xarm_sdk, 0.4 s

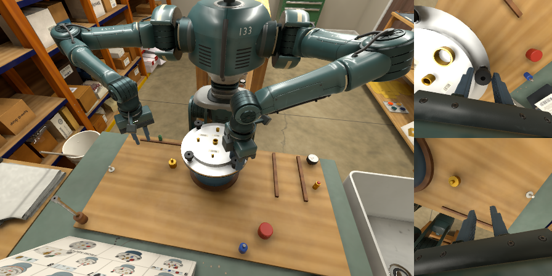R 347 -262 157, 0 0 -100, 61 -79 -1, 28. L 414 78 188, 0 0 -100, 89 45 0, 36. Base. Camera 774 51 676, -67 -12 -74, -16 99 -1
right.set_servo_cartesian([347.1, -262.5, 157.4, -179.6, 0.1, 37.7])
right.set_gripper_position(216)
left.set_servo_cartesian([413.6, 77.9, 187.6, -179.9, -0.2, 117.1])
left.set_gripper_position(281)
base.move(0.0, 0.0, 0.0)

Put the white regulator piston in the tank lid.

right.set_servo_cartesian([382.8, -347.4, 119.3, -179.8, 0.0, 38.6])
left.set_servo_cartesian([414.2, 78.4, 187.6, -179.9, -0.2, 165.7])
